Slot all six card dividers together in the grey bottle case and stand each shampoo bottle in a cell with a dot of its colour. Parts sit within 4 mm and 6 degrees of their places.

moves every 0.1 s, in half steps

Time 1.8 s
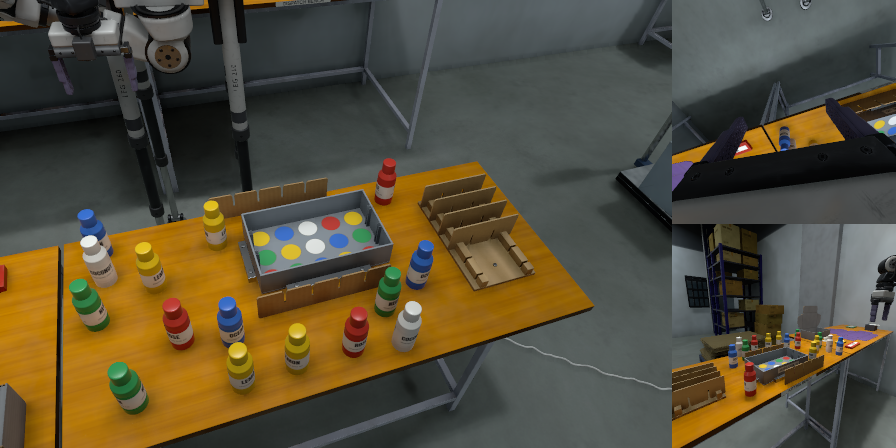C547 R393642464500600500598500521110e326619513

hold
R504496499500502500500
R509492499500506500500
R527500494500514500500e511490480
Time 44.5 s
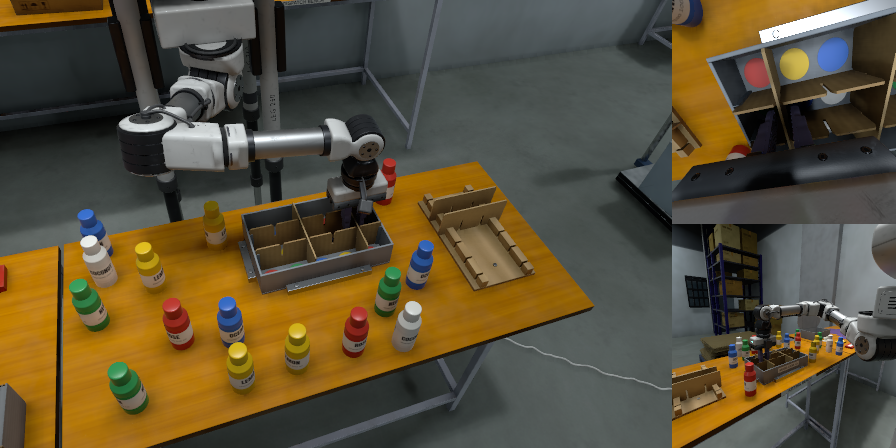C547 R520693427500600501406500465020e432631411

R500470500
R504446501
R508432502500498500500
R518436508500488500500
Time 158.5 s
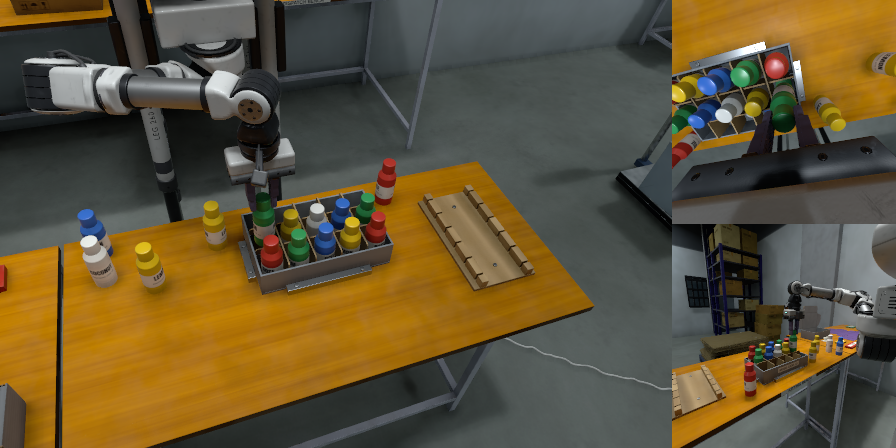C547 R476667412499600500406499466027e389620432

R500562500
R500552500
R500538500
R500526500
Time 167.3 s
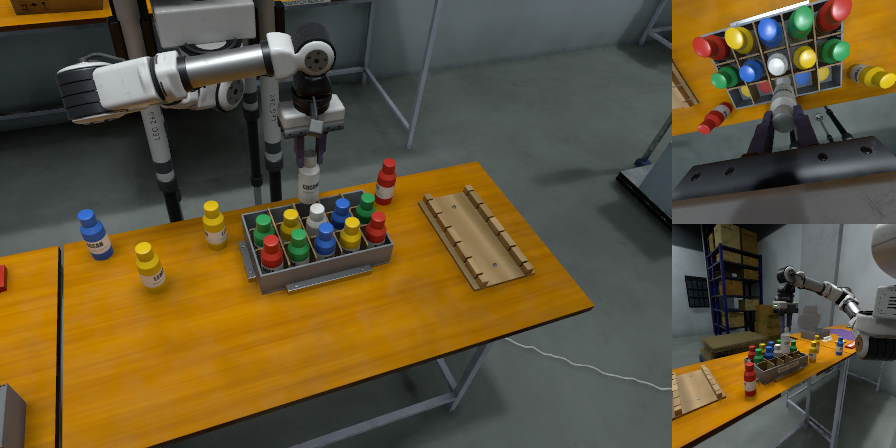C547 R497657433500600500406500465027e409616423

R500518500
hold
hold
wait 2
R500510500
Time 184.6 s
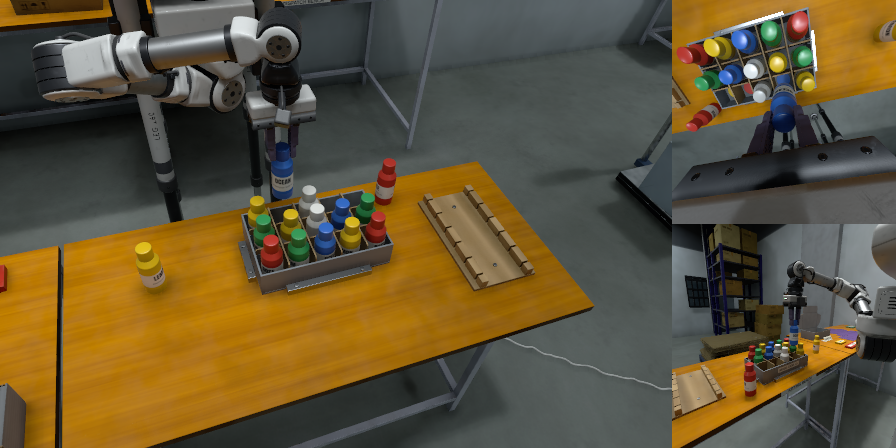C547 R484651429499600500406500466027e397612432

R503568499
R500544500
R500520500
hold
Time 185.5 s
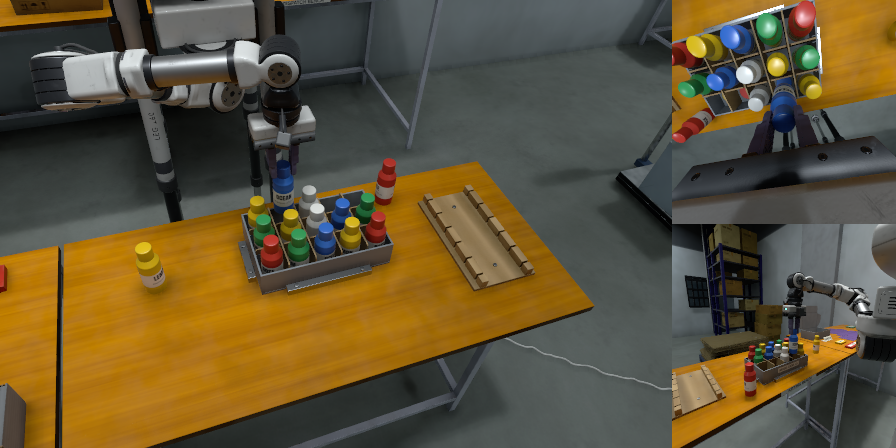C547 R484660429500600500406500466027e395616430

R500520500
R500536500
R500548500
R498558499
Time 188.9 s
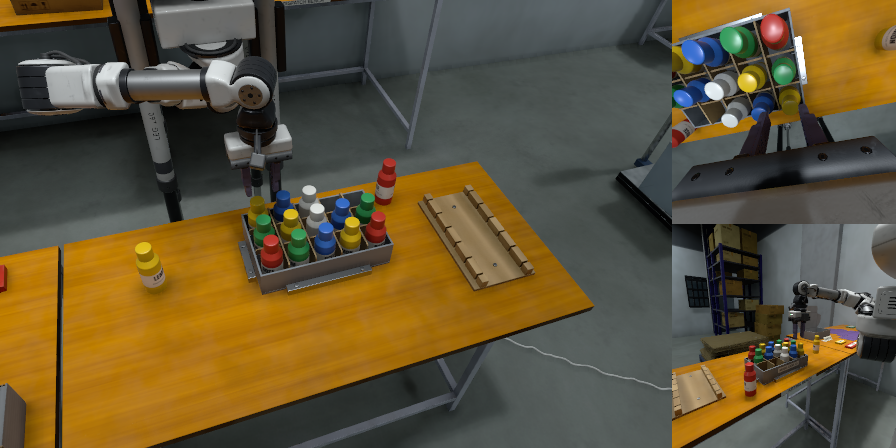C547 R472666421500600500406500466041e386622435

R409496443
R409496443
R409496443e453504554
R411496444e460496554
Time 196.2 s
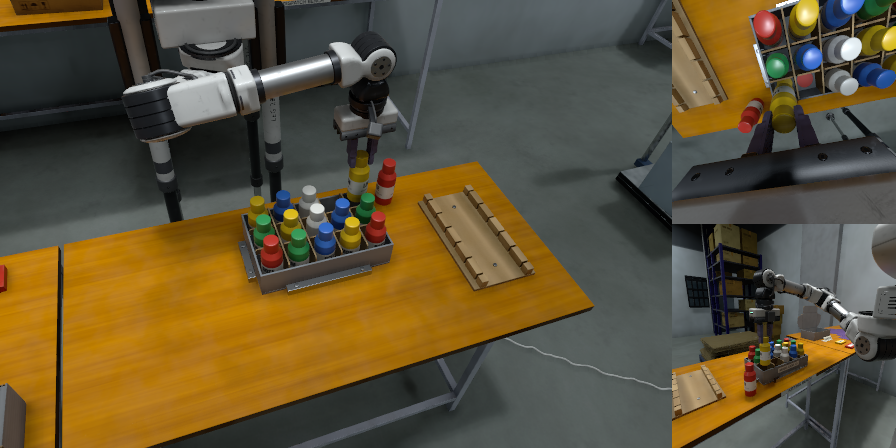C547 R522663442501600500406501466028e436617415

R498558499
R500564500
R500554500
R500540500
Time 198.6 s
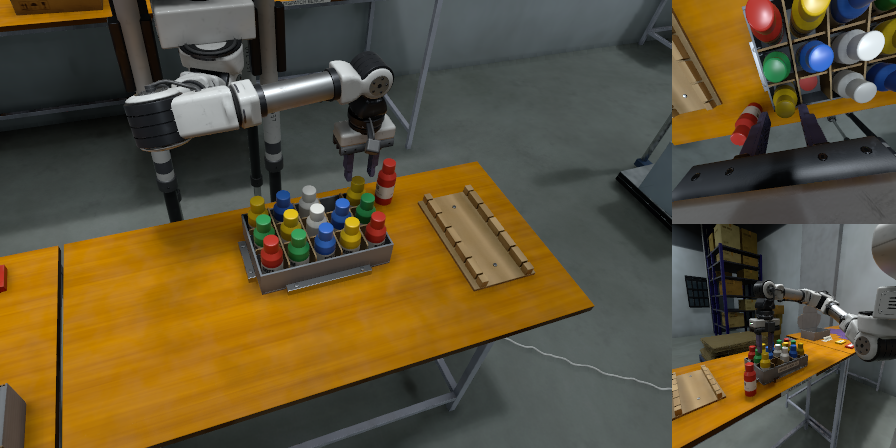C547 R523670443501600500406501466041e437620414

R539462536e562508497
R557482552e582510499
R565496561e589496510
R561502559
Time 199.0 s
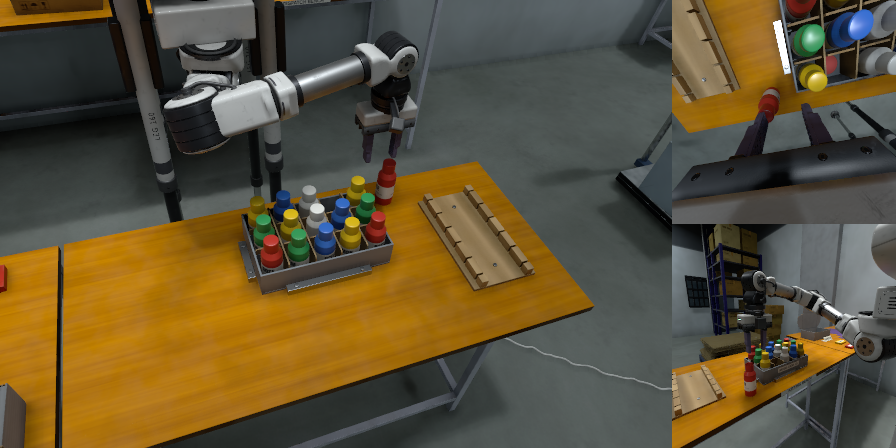C547 R535667454500600500406500466048e452620415

R548508547500500500500
R529514526
R513518511
R503514503
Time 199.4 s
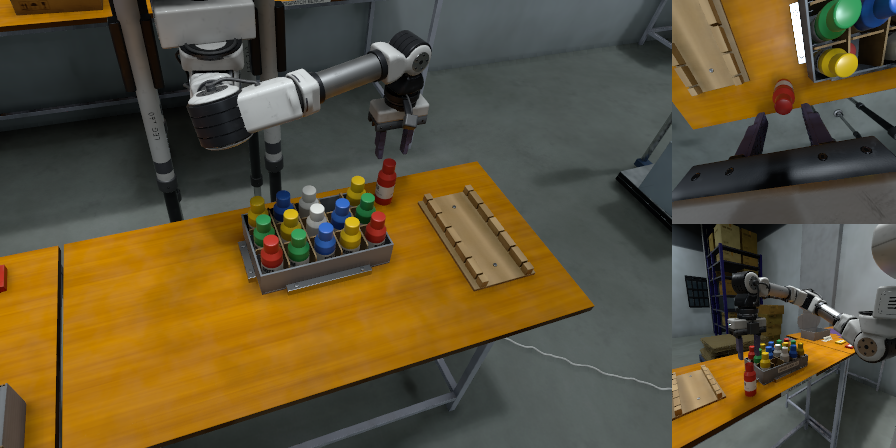C547 R540670459500600500406500466048e461620417

R499506502
hold
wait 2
R500512500
R502526501
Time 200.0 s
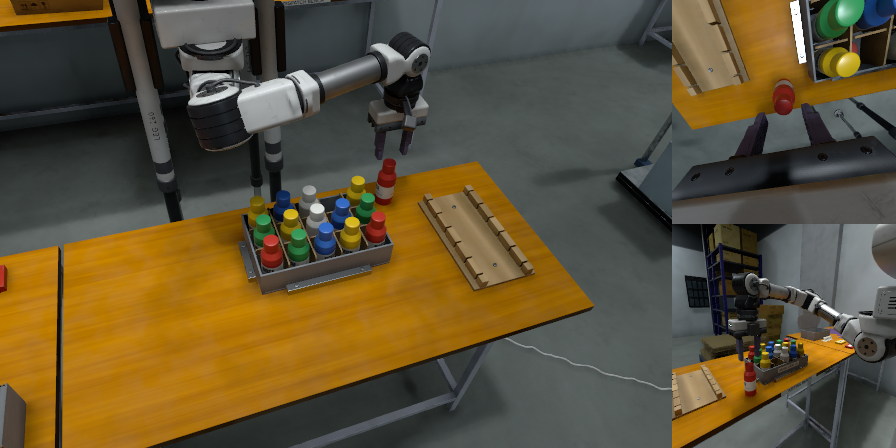C547 R540670459500600500406500466048e461620416

R502542501
R502548501
R500540500
R500526500
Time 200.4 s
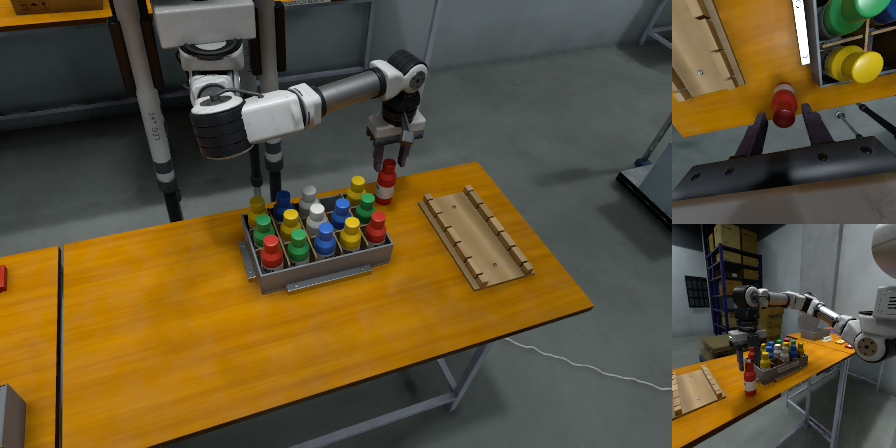C547 R540680460500600500406500466048e461624415

R500514500
hold
hold
R500498500500500500474
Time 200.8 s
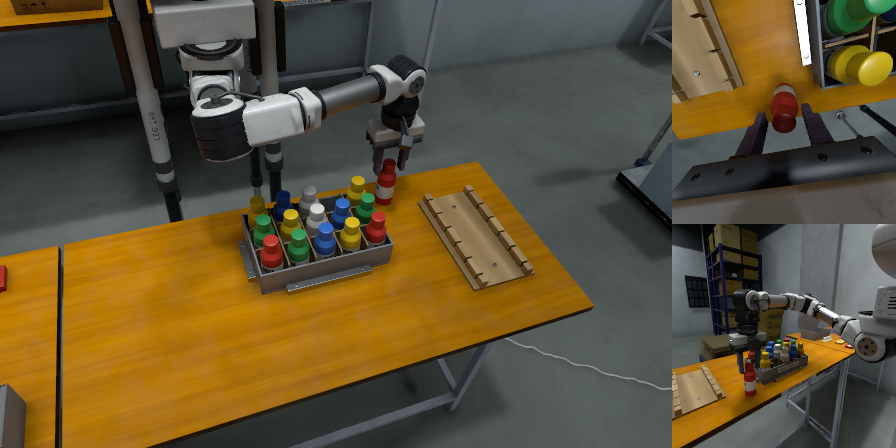C547 R540681460500600500406500465048e462624415

hold
R500500500
hold
hold
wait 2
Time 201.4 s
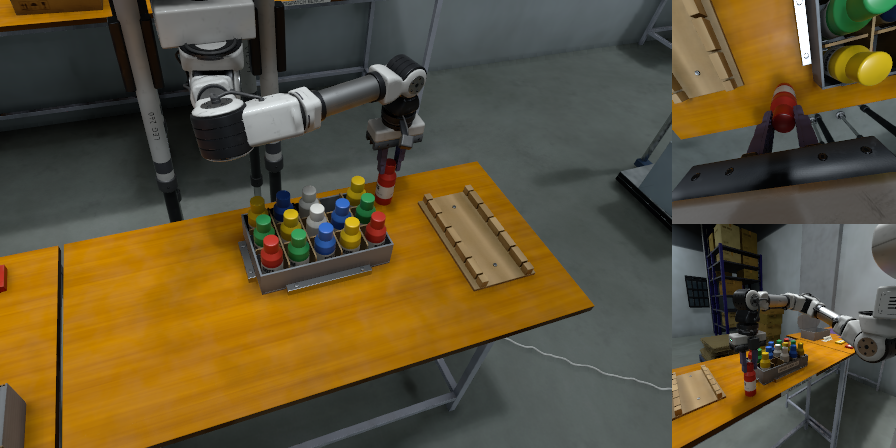C547 R540681460500600500406500466027e462624415

hold
R500488500
R498470499
R495440496
R490416493e487474508
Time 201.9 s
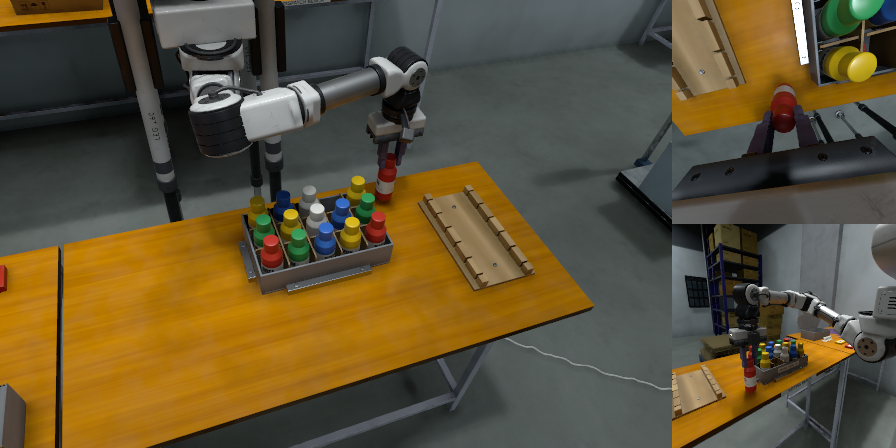C547 R540677460500600500406500465027e461622416

R479400487
R467398479
R453400468
R445408461
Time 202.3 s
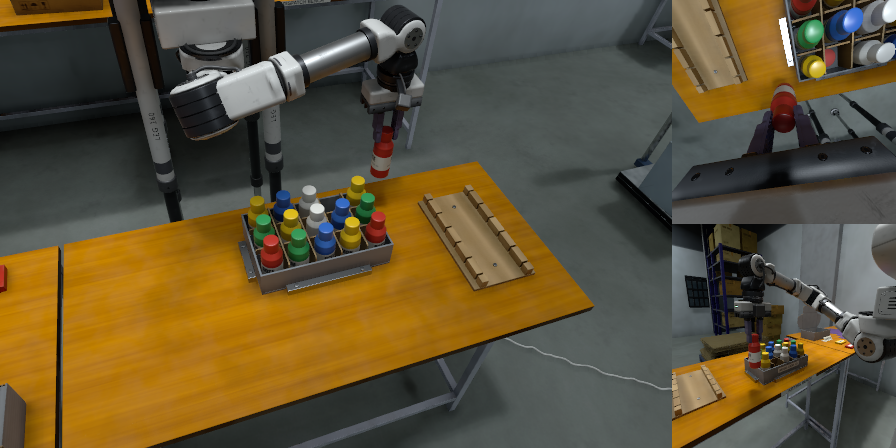C547 R533654455501600500406500466027e453615418

R435420454
R428432450e434496498
R425452446
R429478448
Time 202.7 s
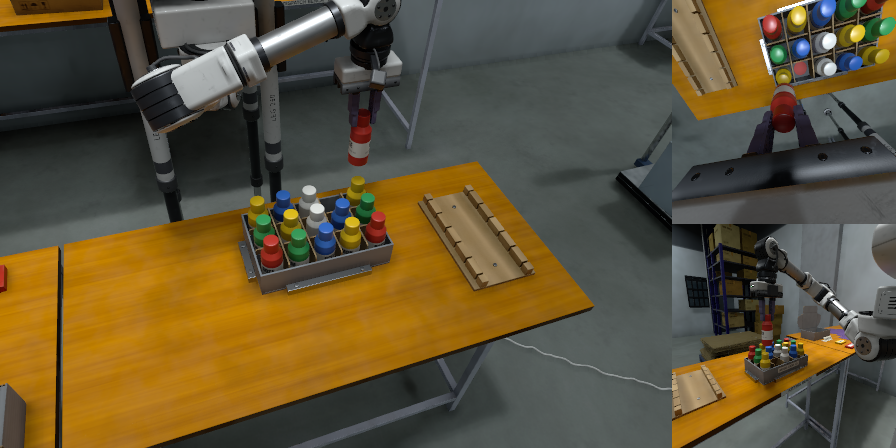C547 R519640445501600500406501466027e439613418

R441520456
R457558470
R478582483
R492588491
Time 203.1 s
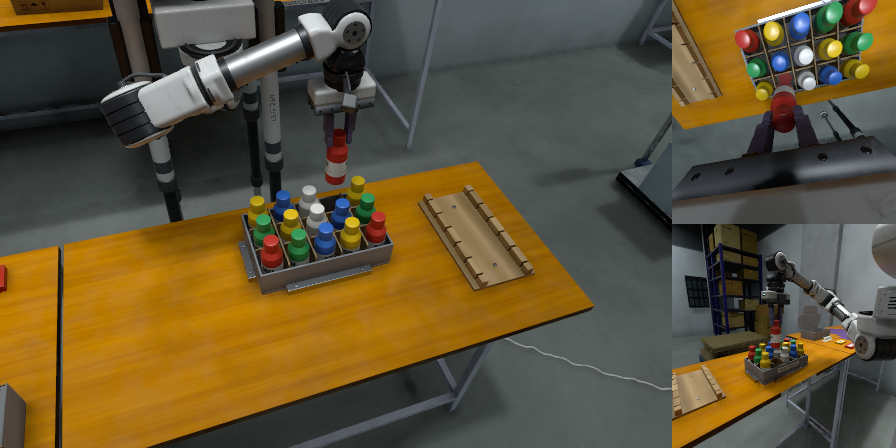C547 R510649438500600500406500466027e427621415

R499568497e492538487
R500544500
R500520500
hold
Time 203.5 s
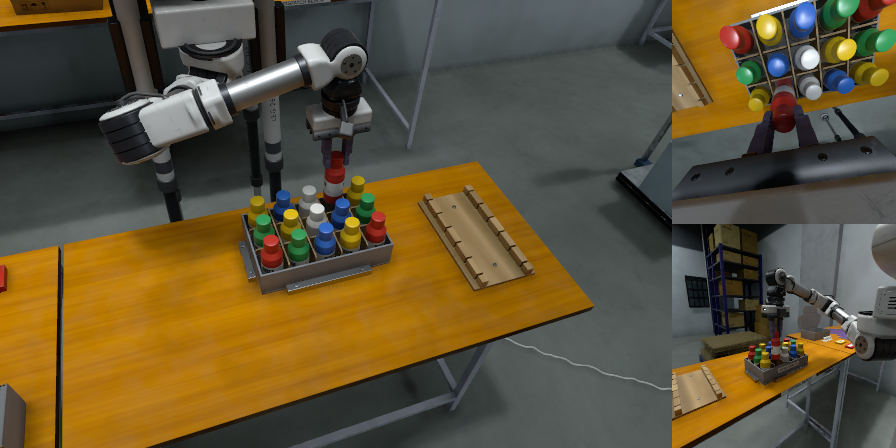C547 R509660438500600500406500466027e426626413

hold
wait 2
R501508503
R501520503
R501536503501500498500
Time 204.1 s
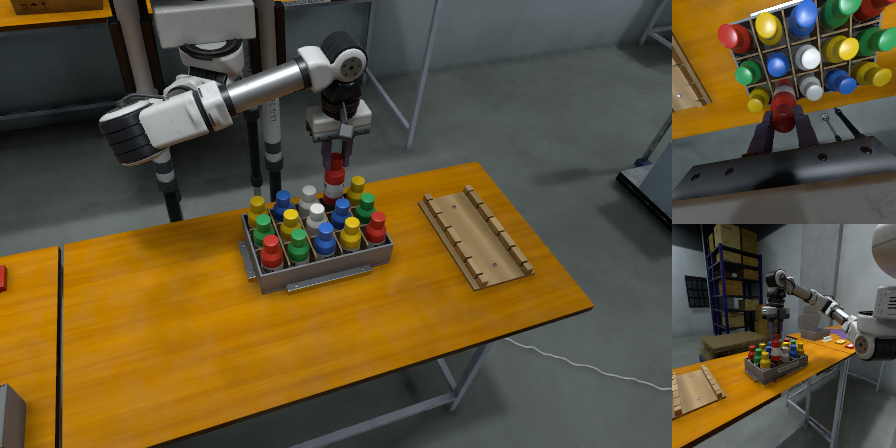C547 R509662438500600500406500466027e426627413

R500548500
R500558500
R500562500
R500552500
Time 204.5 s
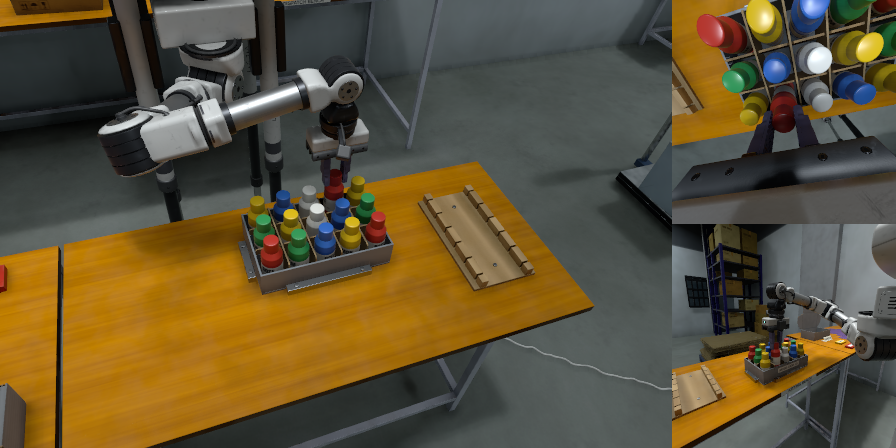C547 R509673438501600500406501465027e424633412

R500538500
R500524500
R500516500
R499508502
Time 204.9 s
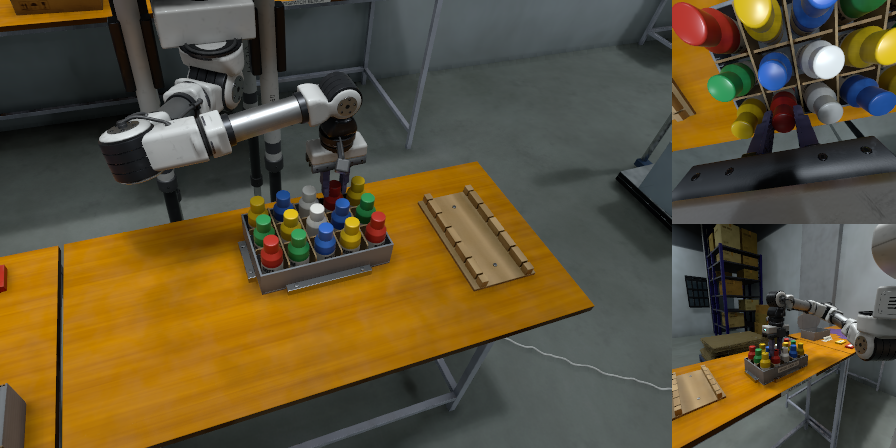C547 R510679438501600500406501465027e424635411

hold
hold
R500502500500500500500
hold
hold
R500500500
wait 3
R500500500500500500513
hold
hold
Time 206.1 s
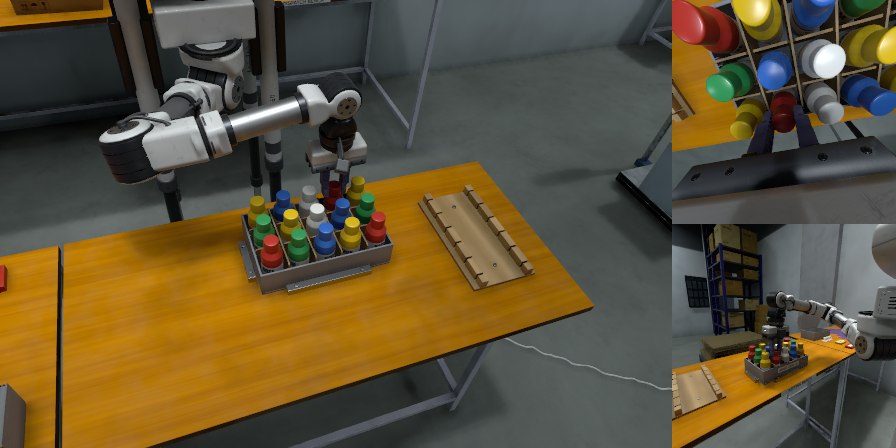C547 R509680438501600500406501465027e424635411

hold
hold
hold
hold
hold
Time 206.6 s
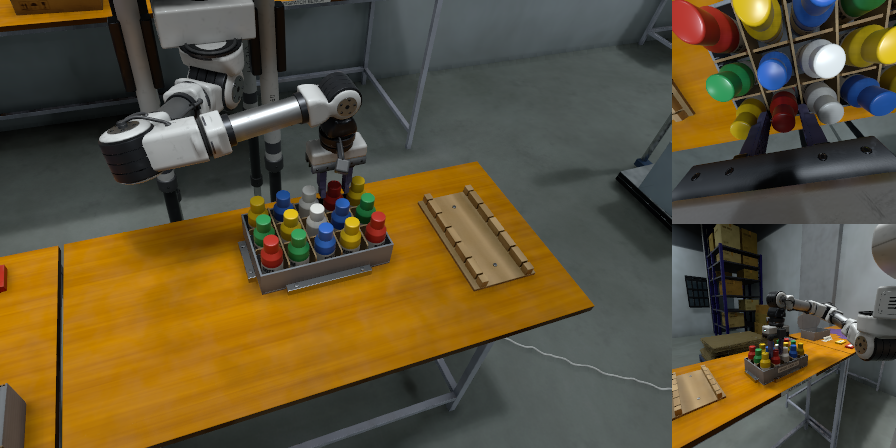C547 R509680438501600500406501465040e424635411

R500488500
R500472500
R500446500
R497424501500500500530
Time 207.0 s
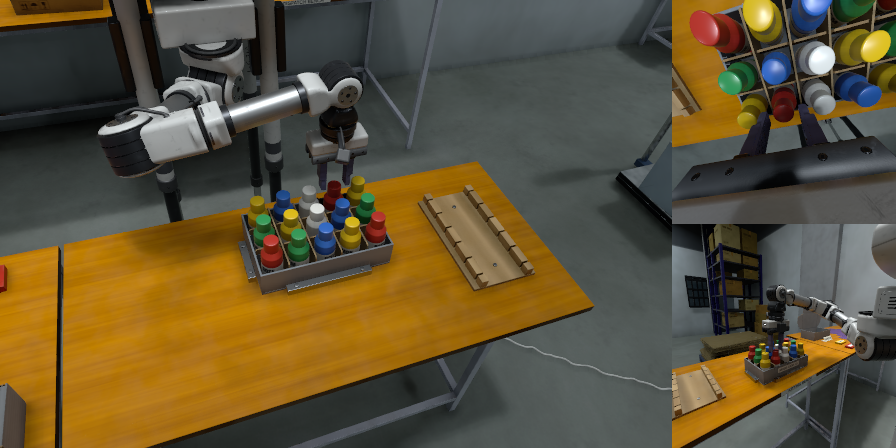C547 R509674438501600500406501465040e424632412

R491404508
R485398514
R474408523e493460517
R466424529e487470515
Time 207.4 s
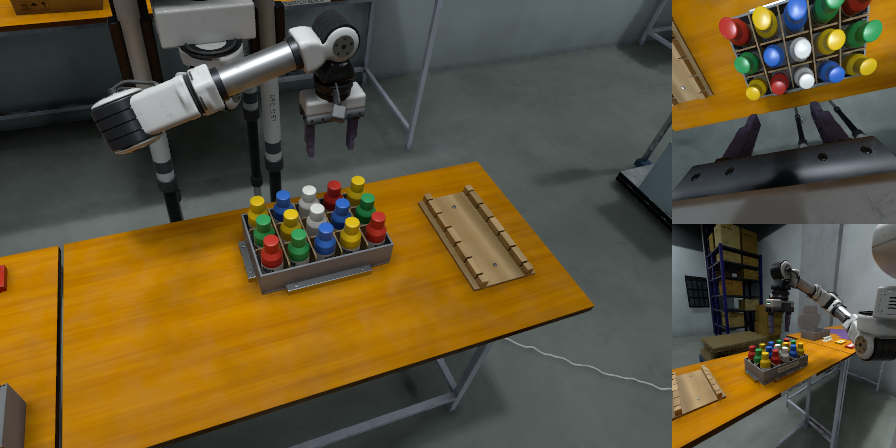C547 R505652442501600500406501466070e424623415

R471448524
R482468517
R491488508
hold
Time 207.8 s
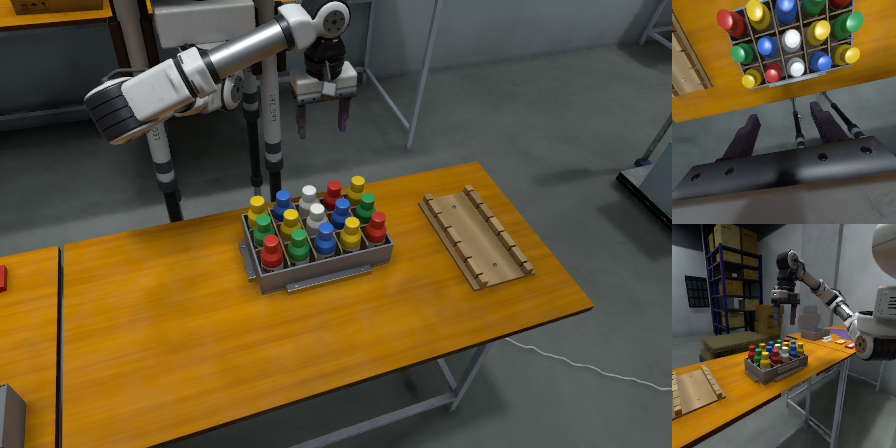C547 R502646445501600500406501466070e421619417

R500500500
hold
hold
hold
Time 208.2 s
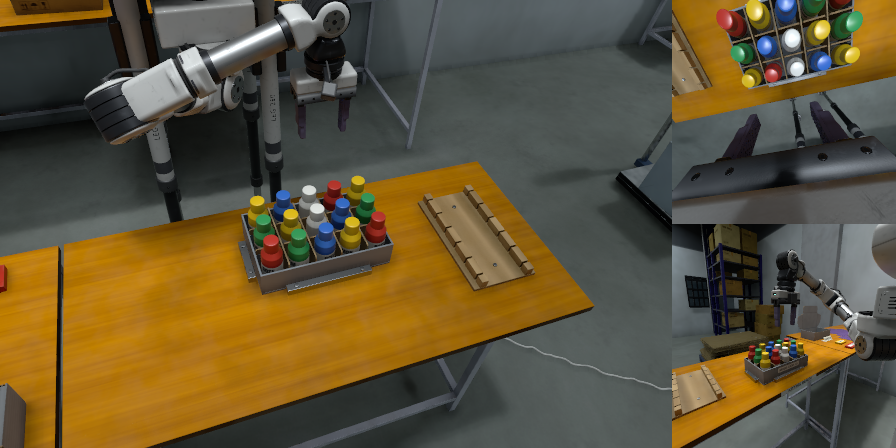C547 R502646445501600500406501466070e422619417

hold
hold
hold
hold
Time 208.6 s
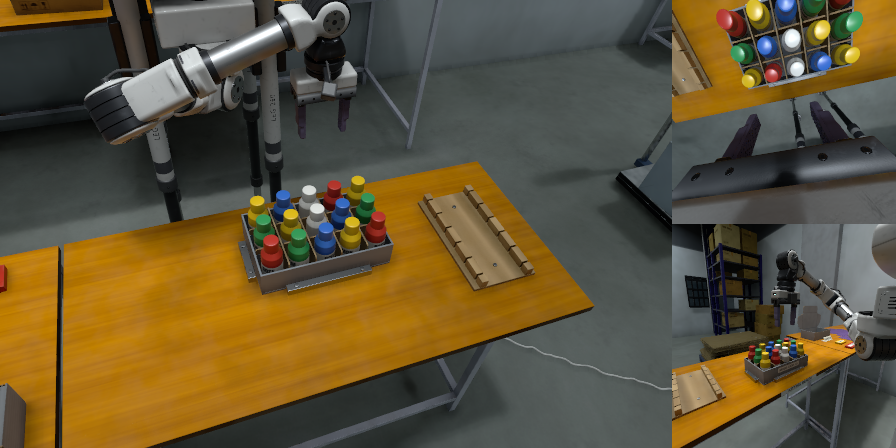C547 R502646445501600500406501466070e422619417

done
